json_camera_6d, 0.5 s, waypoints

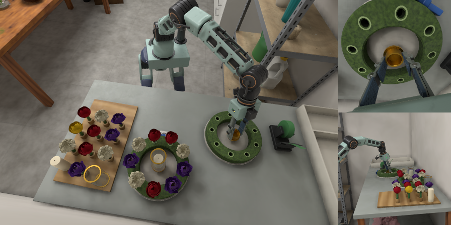R 293 89 733, 6 72 69, 93 -29 23, 44. Base. Camera 716, 4 -53 -85
{"arm": {"position": [0.293, 0.089, 0.733], "rotation": [-0.366, -0.623, 0.691, 0.928, -0.294, 0.227], "gripper": 0.044}, "base": [0.000, 0.000, 0.000]}

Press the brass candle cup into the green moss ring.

{"arm": {"position": [0.292, 0.086, 0.731], "rotation": [-0.363, -0.627, 0.689, 0.930, -0.291, 0.225], "gripper": 0.055}, "base": [0.000, 0.000, 0.000]}
